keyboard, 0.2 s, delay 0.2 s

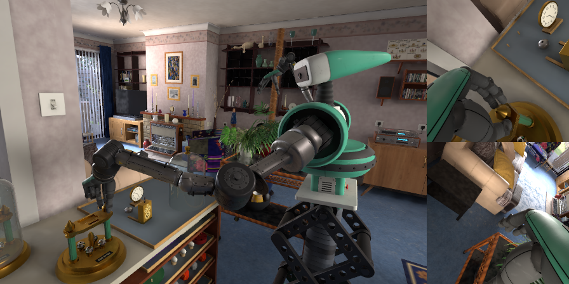R 326 10 1415, 1 100 1, -85 1 52, 96, tips 15 -12 123, 21 106 124, 4 106 125, -13 107 122, -28 104 102. L -321 369 668, 0 100 0, 67 0 -74, 23, tips 16 -27 124, 24 -65 126, 6 -66 125, -10 -43 56, -22 -42 51. Base. Camera 1332, 1 22 97, 100 -4 0

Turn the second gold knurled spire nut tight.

L> f1 q23 z2 thumb -1 -1 0 ring 0 0 4 little 1 2 3
